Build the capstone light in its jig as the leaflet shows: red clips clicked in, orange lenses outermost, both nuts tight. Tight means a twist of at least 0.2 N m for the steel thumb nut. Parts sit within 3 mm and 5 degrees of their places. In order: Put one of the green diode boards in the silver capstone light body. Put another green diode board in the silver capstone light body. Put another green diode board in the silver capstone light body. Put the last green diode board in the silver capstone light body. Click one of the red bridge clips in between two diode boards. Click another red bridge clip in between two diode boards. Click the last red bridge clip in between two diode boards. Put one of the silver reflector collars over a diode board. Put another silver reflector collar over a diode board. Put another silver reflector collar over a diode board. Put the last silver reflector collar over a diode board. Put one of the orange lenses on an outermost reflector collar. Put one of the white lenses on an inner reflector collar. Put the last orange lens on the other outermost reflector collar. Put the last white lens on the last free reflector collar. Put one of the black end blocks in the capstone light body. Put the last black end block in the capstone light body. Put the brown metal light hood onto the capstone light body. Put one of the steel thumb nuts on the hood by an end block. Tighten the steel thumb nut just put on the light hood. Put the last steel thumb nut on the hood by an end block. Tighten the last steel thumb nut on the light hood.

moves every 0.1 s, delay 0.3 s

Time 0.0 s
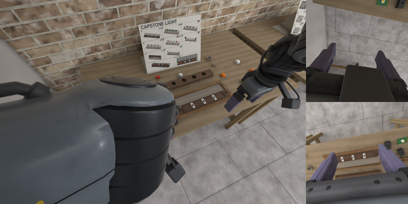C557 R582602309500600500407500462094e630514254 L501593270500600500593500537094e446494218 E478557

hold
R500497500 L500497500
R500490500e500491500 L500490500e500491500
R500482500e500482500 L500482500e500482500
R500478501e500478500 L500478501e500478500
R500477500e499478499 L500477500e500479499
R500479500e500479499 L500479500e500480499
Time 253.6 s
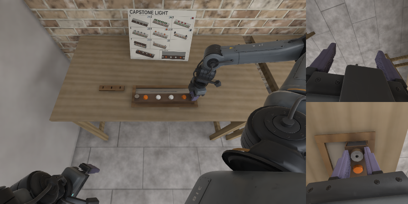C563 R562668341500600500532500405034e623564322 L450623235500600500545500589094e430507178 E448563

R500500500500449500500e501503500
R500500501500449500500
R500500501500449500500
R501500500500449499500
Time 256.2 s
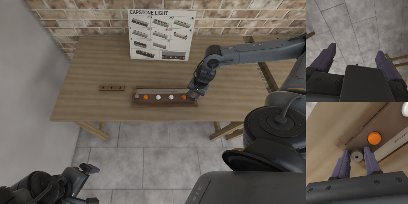C563 R562669341500600500417499556034e623562323 L450623235500600500545500589094e430507178 E448563

R500500500500532500500e500504500
R500500500500544500500
R500500500500549500500
R500500500500549500500
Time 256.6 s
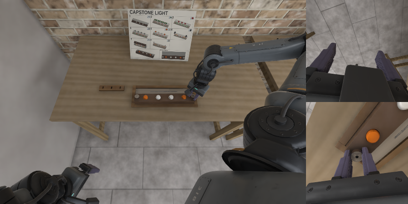C563 R562669341500600500432500573026e623562323 L450623235500600500545500589094e430507178 E448563

R500500500500537500500
R500500500500523500500
R500500500500518500500
R500500500500517500500
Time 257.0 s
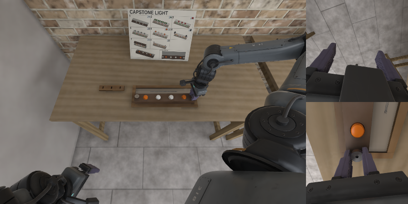C563 R562669341500600500496500600026e623562323 L450623235500600500545500589094e430507178 E448563

R500500500500517500500
R500500500500519500500
R500500500500531500500
R500500500500544500500e502502499
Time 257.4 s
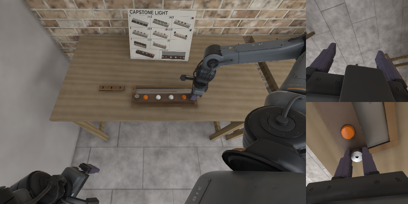C563 R562669341500600500525500597026e623562323 L450623235500600500545500589094e430507178 E448563

R500500500500550501500
R500500500500551500500
R500500500500551500500
R499500500500551500500
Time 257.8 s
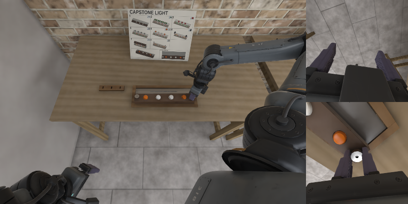C563 R562668341500600500571500570026e623563323 L450623235500600500545500589094e430506178 E448563

R500500500500551500500
R499500500501551500500e503503499
R500500500500550500500
R499500500500551501500
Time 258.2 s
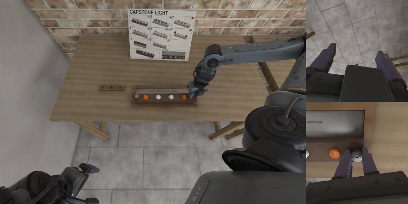C563 R562668341500600500600500499026e623562323 L450623235500600500545500589094e430506178 E448563

R499500500500551500500
R499500500500551500500
R499500500501551501500
R499500500501551500500
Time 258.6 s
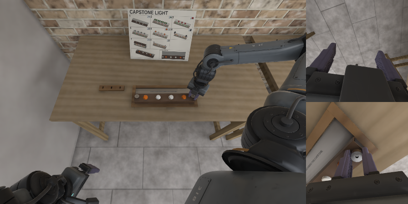C563 R562669341500600500570500428026e623564323 L450623235500600500545500589094e430507178 E448563

R499500500500551500500e501503500
R499500500500551501500
R499500500501551501500
R499500500501551500500
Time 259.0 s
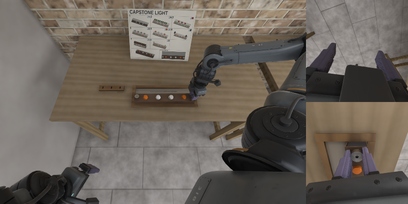C563 R562669341500600500499500400026e623564323 L450623235500600500545500589094e430507178 E448563

R499500500500551500500
R499500500500551500500
R499500501500551500500e502503500
R499500501500547500500
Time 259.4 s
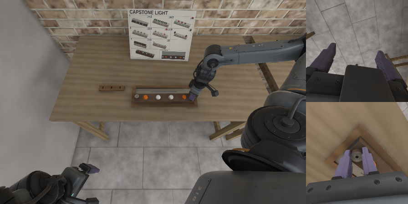C563 R562669341500600500428500430026e623564322 L450623235500600500545500589094e430506178 E448563

R499500501501529500500
R500500501501510500500
R500500500500502500500
hold
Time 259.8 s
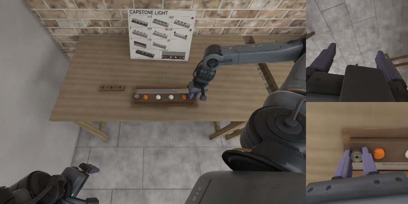C563 R562669341500600500400500494026e623565322 L450623235500600500545500589094e430507178 E448563

hold
R499500501500499500510
R499500501500499500508
R499500501500498500500
R500500501500496500500
R500500500500490500500
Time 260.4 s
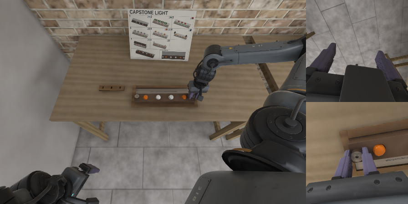C563 R562669341500600500400500498026e623565322 L450623235500600500545500589094e430507178 E448563

R501500499500482500500
R500500499500468500500
R500500500500455500500
R500500500500450500500
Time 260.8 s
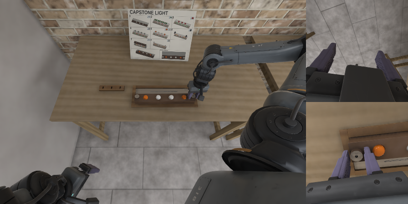C563 R562669341500600500401500486034e623564322 L450623235500600500545500589094e430507178 E448563

R500500500500450500500
R500500500500450500500e501501500
R500500500500449500500
R500500500500449500500
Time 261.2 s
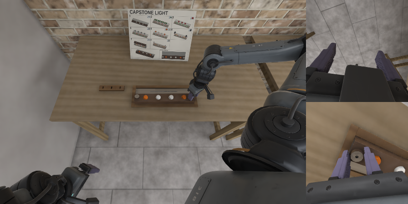C563 R562669341500600500432500427034e623564322 L450623235500600500545500589094e430507178 E448563

R500500500500449500500
R500500500500449500500
R500499500501449500500
R500500500501449500500e501503500
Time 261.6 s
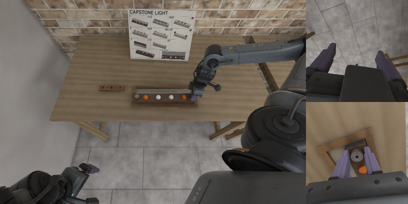C563 R562669341500600500503500400034e623563322 L450623235500600500545500589094e430507178 E448563

R500500500500449499500
R499500500500449500500
R500500500500449500500
R501500500500449500500
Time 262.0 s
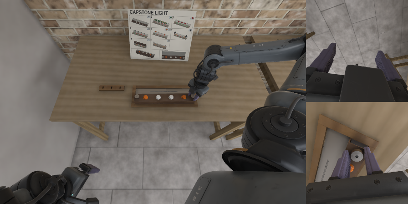C563 R562669341500600500573501432034e623564322 L450623235500600500545500589094e430507178 E448563

R500500500500449500500
R500500500500450499500
R500500500500449500500
R500500500500449500500e502501499
